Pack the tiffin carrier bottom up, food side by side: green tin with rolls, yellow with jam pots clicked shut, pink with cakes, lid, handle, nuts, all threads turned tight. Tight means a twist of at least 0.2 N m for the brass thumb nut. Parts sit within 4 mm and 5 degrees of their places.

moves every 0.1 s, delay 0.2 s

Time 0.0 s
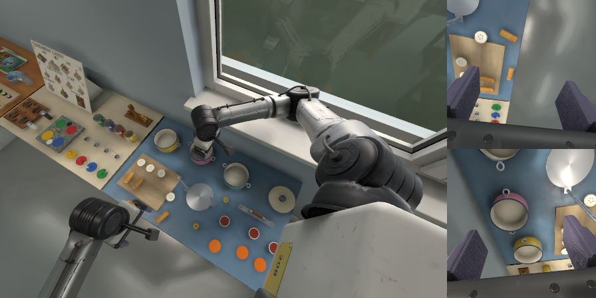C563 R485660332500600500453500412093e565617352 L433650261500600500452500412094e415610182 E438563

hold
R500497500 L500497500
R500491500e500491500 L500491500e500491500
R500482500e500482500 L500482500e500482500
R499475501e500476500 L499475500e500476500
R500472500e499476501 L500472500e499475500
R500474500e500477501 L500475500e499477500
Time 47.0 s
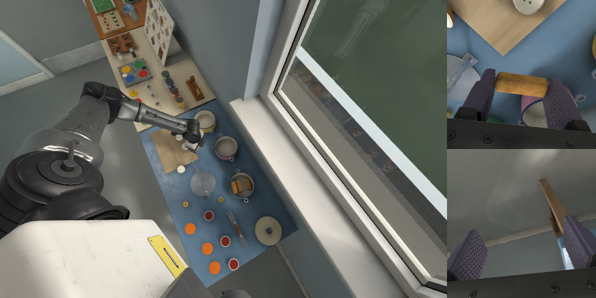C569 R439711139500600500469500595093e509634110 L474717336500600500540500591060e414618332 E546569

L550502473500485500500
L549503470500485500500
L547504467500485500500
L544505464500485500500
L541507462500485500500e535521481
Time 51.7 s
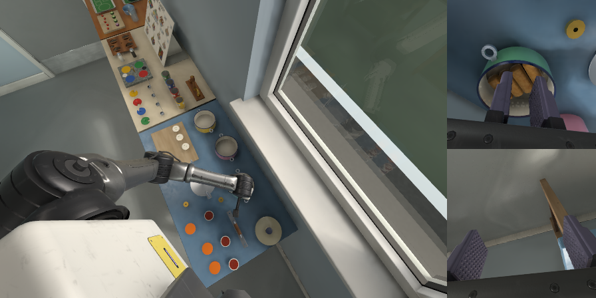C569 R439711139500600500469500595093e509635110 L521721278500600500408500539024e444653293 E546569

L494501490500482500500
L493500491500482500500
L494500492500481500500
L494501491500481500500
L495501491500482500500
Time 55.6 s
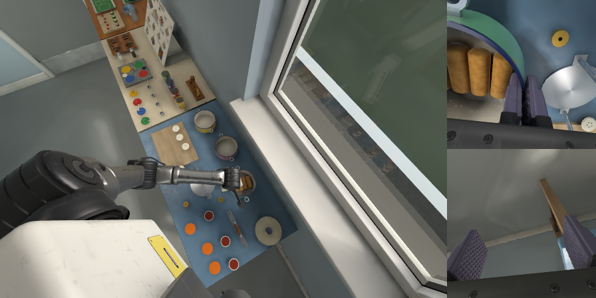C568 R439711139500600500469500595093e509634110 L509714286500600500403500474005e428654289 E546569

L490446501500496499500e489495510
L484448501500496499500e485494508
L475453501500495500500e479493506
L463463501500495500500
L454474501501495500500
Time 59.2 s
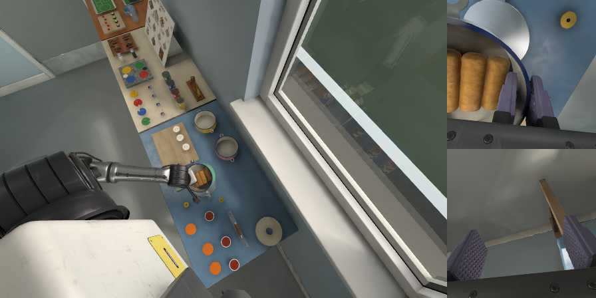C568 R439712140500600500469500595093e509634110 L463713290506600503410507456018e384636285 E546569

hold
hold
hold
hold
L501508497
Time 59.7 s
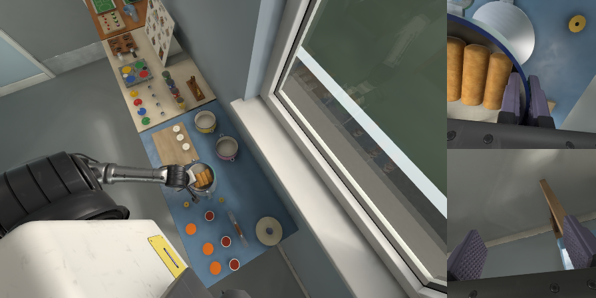C568 R439711139500600500469500595093e509634110 L463711290512599505411513455008e382635284 E546569

R503500499 L501507497
L501506497
R502500499 L500505497
hold
L500504498
hold
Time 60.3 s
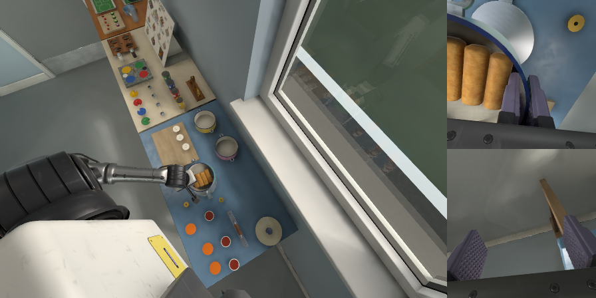C568 R439711139500600500469500595093e509634110 L463711289510599505411511456008e382635284 E546569

L499503498
L499503498
L499503498498500503514
L499501498496500502500
L499499498495500501500
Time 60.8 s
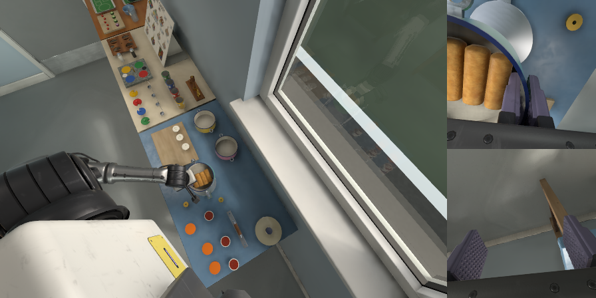C568 R439711139500600500469500595093e509634110 L463711289509599505411510456008e382635285 E546569

L499496498493500500500
L499493498492500500500
L500490499492500499500
L500490499492500499500
L499490498491499500500
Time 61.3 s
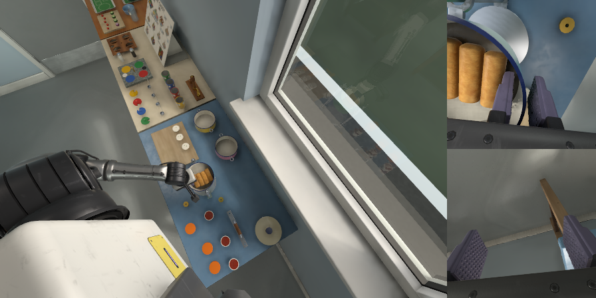C569 R439711139500600500469500595093e509634110 L462708289509600497410506456022e382633288 E546569

L499491498491500501500
L500492498492500501500
L500493498492500501500
L499489499494500501500
L499483500
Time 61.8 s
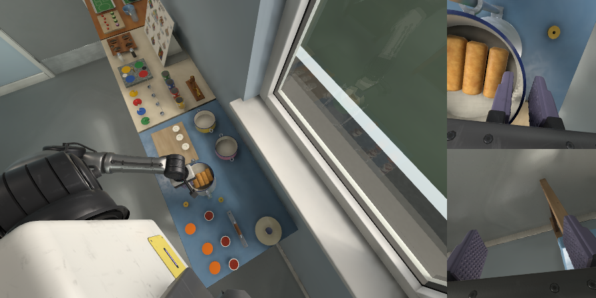C568 R439711139500600500469500595093e509634110 L462704288508598482411500455022e381630293 E546569

L500478499e496489509
L500474499
L500476501
L500481500
L500489499
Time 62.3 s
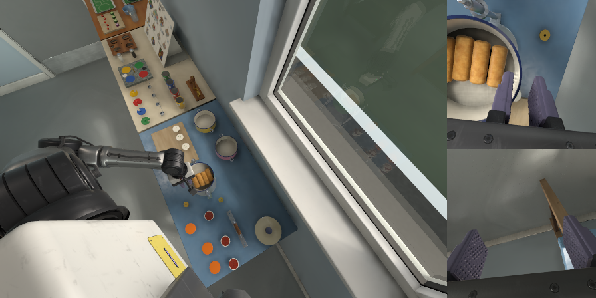C569 R439712139500600500469500595093e509635110 L462693288508597479411497455022e379626297 E546569

L500495499
hold
hold
L500504500505501501503
L500508500511501502500
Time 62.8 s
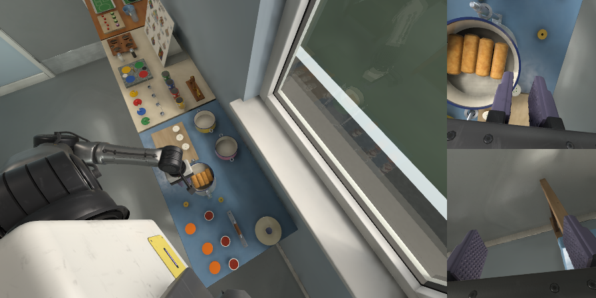C569 R439712139500600500469500595093e509635110 L462689287508597478411497455022e379625298 E546569

L500512499516501503500
L499512500518501503500
L499512500518502504500
L500511500518502504500
L501510500517502503500
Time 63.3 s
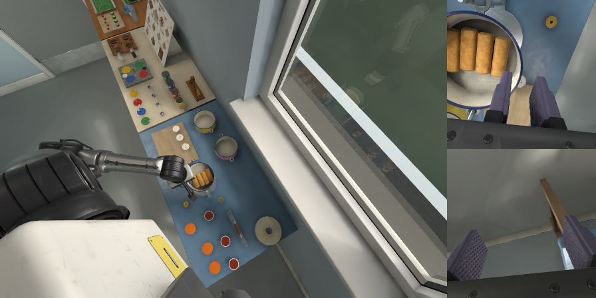C569 R439712139500600500469500595093e509635110 L462694288503600501410504457025e381631291 E546569

L500510500514501502500
L499513502509501501500
L499517504504500501500
L500519505
L500518505e504503502
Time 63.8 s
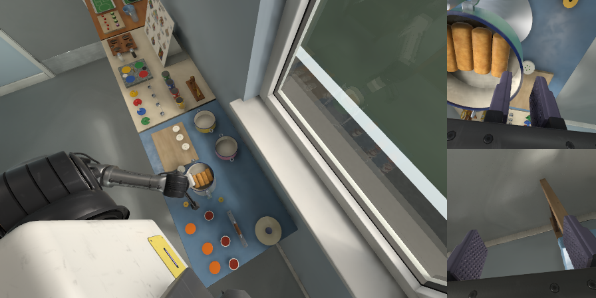C569 R439712139500600500469500595093e509635110 L461700288500597525408509461025e383636285 E546569

L500511503
hold
hold
L500500500500500500475
hold
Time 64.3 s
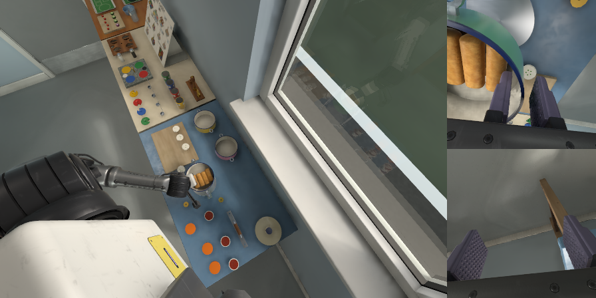C568 R439712139500600500469500595093e509635110 L462706289499597525408509461025e384636285 E546569

hold
hold
hold
hold
hold
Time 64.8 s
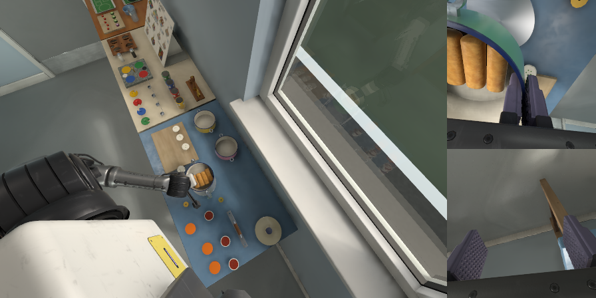C569 R439712139500600500469500595093e509635110 L462706290499597525408509461005e384637285 E546569

hold
L499498499498500500500
L499495499496499501500
L500493498494499501500
L501491499493499500500
L501491500493499499500
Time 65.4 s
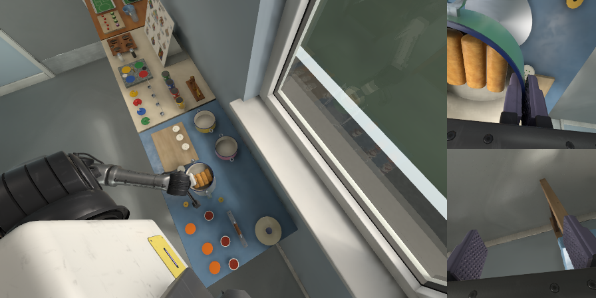C569 R439712139500600500469500595093e509635110 L461705289497598520409505460005e385636286 E546569

L500491500493499499500
L500492500493499500500
L501493500494500500500
hold
L501498500499500499500
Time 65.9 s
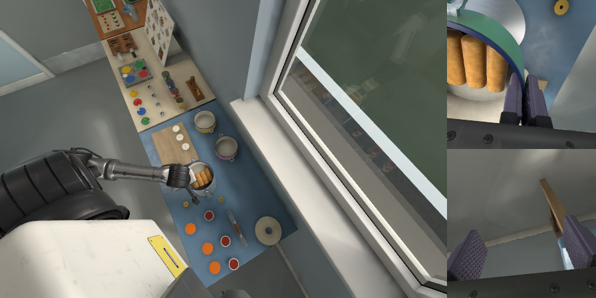C569 R439712139500600500469500595093e509635110 L462701289497600507409500458005e384634290 E546569

L500499499
hold
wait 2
L500501500500500498500
L501502501499500497500
L500503501497500497500
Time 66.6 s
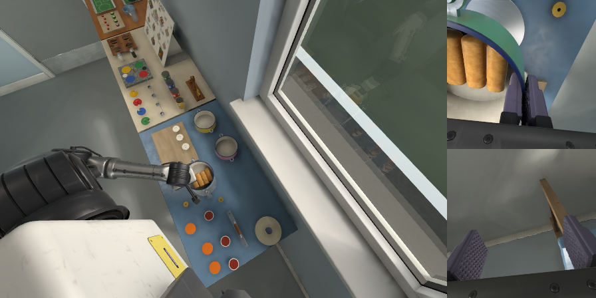C569 R439712139500600500469500595093e509635110 L462700289497600506409500458005e384634290 E546569

L501502501497500498500
L500501500498499499500
hold
L500500500500500499500
L500499501
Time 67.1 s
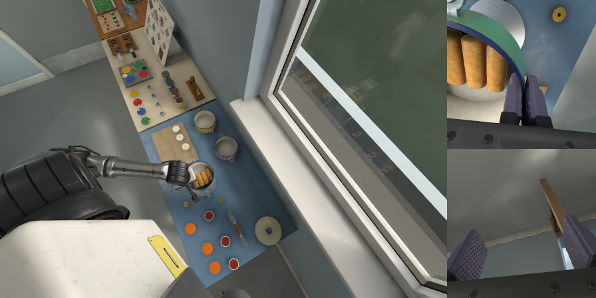C569 R439712139500600500469500595093e509635110 L462702289500600502409501457005e383633290 E546569

hold
hold
hold
L500517500499500499500
L500534500
L501544499499500499500e512513492
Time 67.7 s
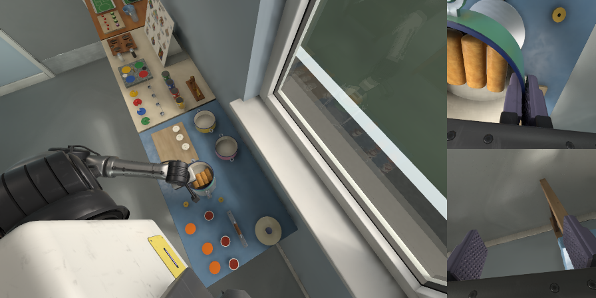C569 R439712139500600500469500595093e509635110 L462702289500600502409501458005e383634290 E546569

L501543499e513513493
L500544500
L500542500
L500535500
L500525501
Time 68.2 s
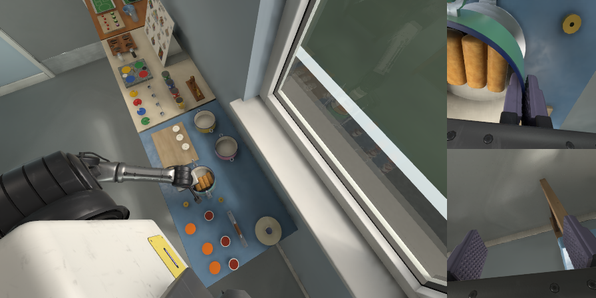C568 R439712139500600500469500595093e509635110 L462725289501600500409501458005e390641285 E546569

L500513500
L500506500500500500517
hold
hold
hold
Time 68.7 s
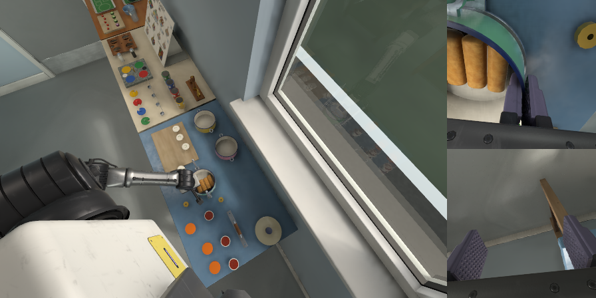C569 R439711139500600500469500595093e509635110 L462735289501600500409500458005e394643283 E546569

hold
hold
hold
hold
L499481499
L499464496500501500540e485487509
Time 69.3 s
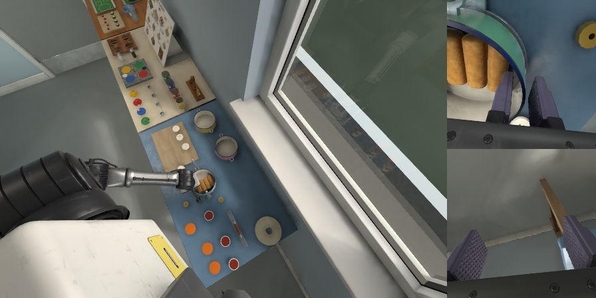C569 R439712139500600500469500595093e509635110 L462735289501600500409501458022e394644283 E546569

L499465481500505500540
L500481463500510501540
L500497447499513501540
L500508444500514500494
L500513444500514500500
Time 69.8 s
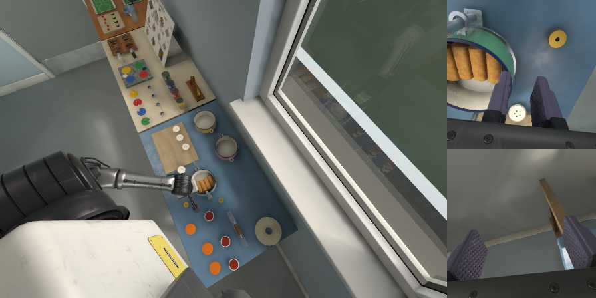C568 R439712139500600500469500595093e509635110 L462723276500600500405500469037e388641281 E546569

L500513443500515500500e507510475
L500513443500515500500e509510476
L499513445500514500518e509509475
L500511451500512500500e509508476
L500508461500510500500
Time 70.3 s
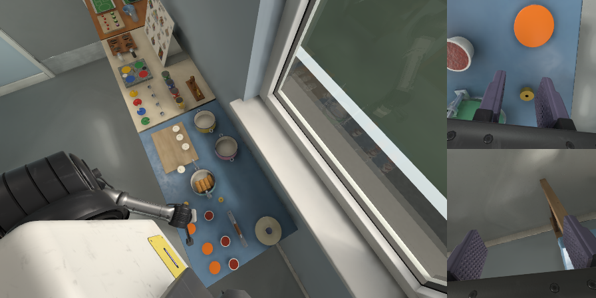C569 R439712139500600500469500595093e509635110 L461730247500600500400500495029e392646267 E546569

L500505478500506500500
hold
hold
hold
hold
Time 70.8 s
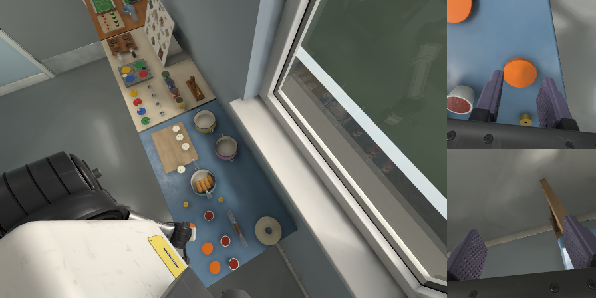C569 R439712139500600500469500595093e509635110 L461732236500600500400500504048e394647262 E546569

hold
hold
L500513506
L501525512
L501528512
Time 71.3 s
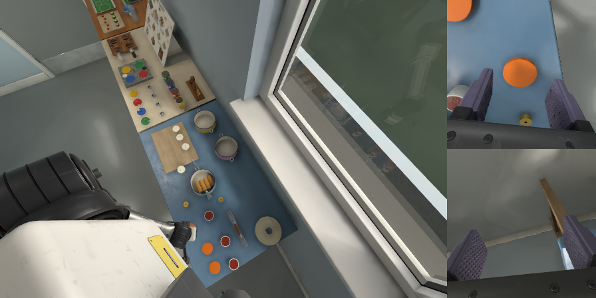C569 R439712139500600500469500595093e509635110 L461734237500600500400500504065e394648262 E546569

L500522506
L499513501
hold
hold
L500499500500500500460
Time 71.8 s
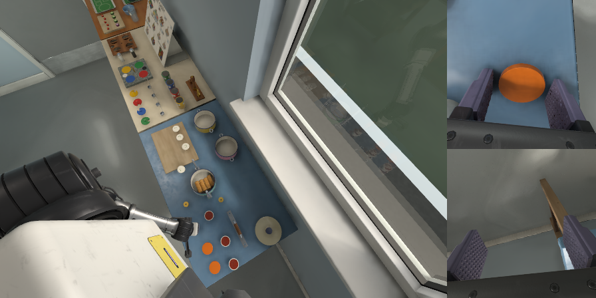C569 R439712139500600500469500595093e509635110 L461744240500600500400500504065e399650262 E546569

L500500500500500500460
L500500500500500500460
hold
L500500500500500500460
L500500500500500500460
L500500500500500500490
L500500500500500500490
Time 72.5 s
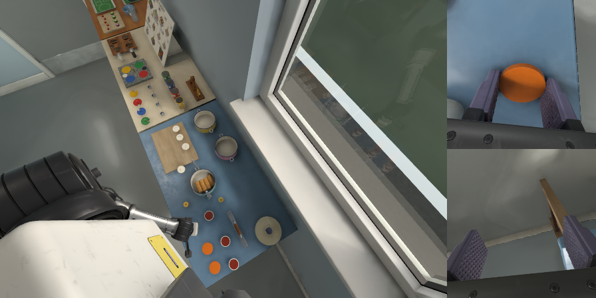C569 R439712139500600500469500595093e509635110 L461744240500600500400500504051e398650262 E546569

L500500500500500500490
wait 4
L502483501e494497507
L506468504
L518468515502500501500
L531479525504500501500
L542488532506500500500
L541493532506500500500e529511512
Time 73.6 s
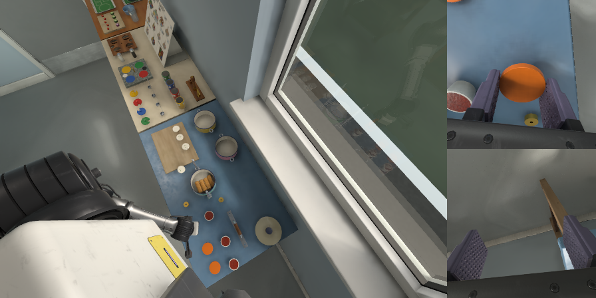C568 R439711139500600500469500595093e509635110 L466733244500600502400500504050e399650266 E546569

L535495528505500500500
L528496523504500499500
L516498513
hold
hold
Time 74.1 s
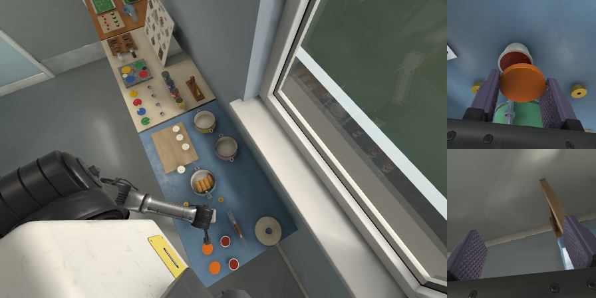C568 R439712139500600500469500595093e509635110 L484730258501599510400500504050e410654270 E546569

L500500499
hold
hold
L500506495504500500500
L499511490507500500500
L499511488507500500500
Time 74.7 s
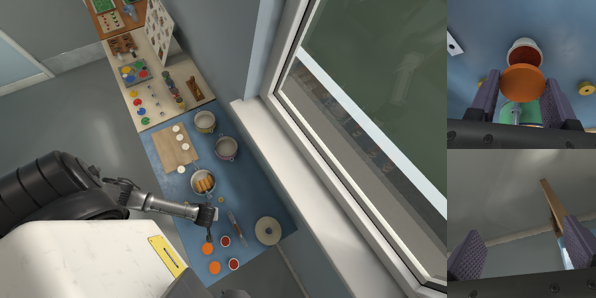C569 R439712139500600500469500595093e509635110 L485730258501599511400500504050e411654269 E546569

L500509492506500500500
L501508497
L500507499
L500504504
L500501507
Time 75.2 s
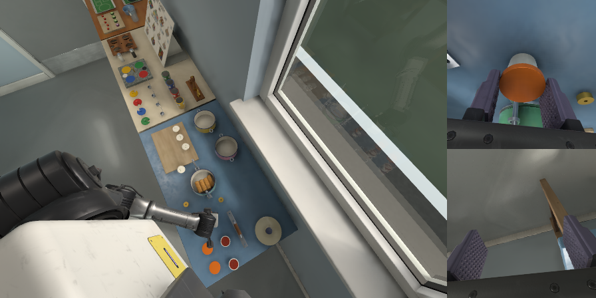C568 R439712139500600500469500595093e509635110 L485735254501598521400500504050e413655264 E546569

L501501507495500500500
L500503504489500500500
L500504503486500501500
L500504502486500501500
L500508500491500500500e503500511
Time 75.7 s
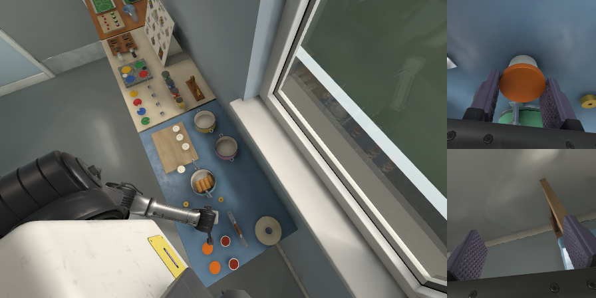C569 R439712139500600500469500595093e509635110 L485737256501599513400500504050e413655267 E546569

L500511500496500500500
L499510500
hold
hold
L499507500
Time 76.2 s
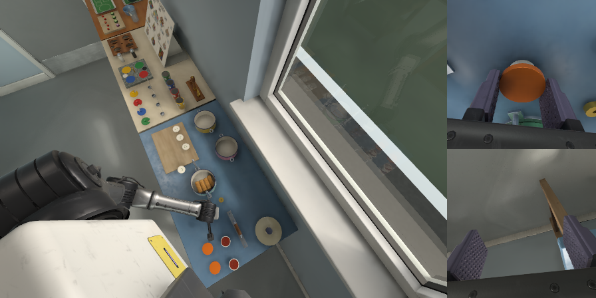C568 R439712139500600500469500595093e509635110 L485738256500600499400500504050e414655271 E546569

L499498500
L499488500
L500478500
L500476500
L500485500
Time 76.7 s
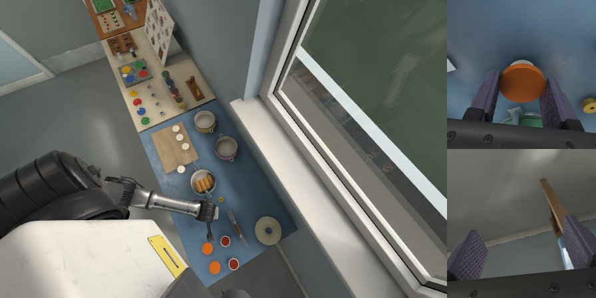C569 R439711139500600500469500595093e509635110 L485733257500600500400500504050e411654271 E546569

hold
hold
hold
hold
L485490502500503500500
L468480504500506500500
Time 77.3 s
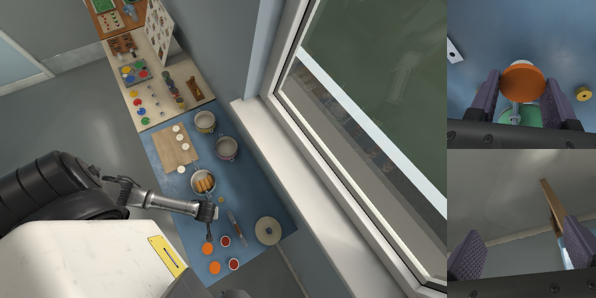C569 R439711139500600500469500595093e509635110 L485730257500600500400500504050e410654272 E546569

L455473505500508500500e458477521
L453472505500508500500e458473523
L453471505500508500500e458470523
L452471505500508500500e460466523
L452470505500509500500
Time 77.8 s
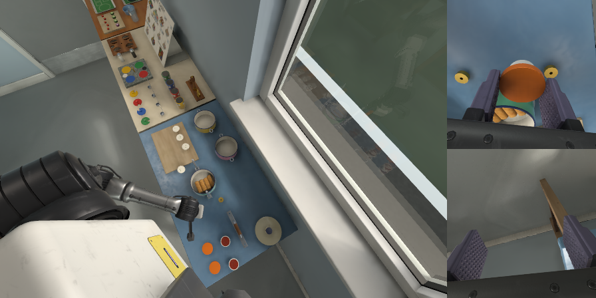C568 R439712139500600500469500595093e509635110 L464717259500600500401500517050e391642281 E546569

L453470507500509500500
L455471512500510501500
L459472521500511501500
L470476534500511500500
L483482544500511500500
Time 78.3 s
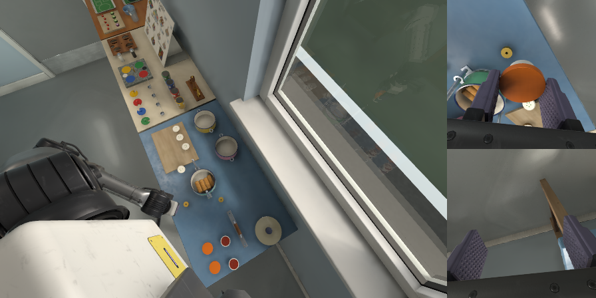C569 R439712139500600500469500595093e509635110 L441702265500600500406500534050e374621296 E546569

L498489551500511500500
L508495553500510500500
L514498554500509500500
L516499554500509500500
L517500554500508500500
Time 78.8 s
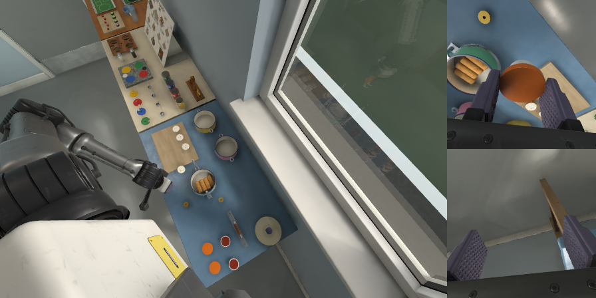C568 R439712139500600500469500595093e509635110 L439696288500600500413500549050e375606312 E546569

L517500554500508500500
L517500554500508500500
L517500553500509500500
L517500553500509500500
L517500553501508500500
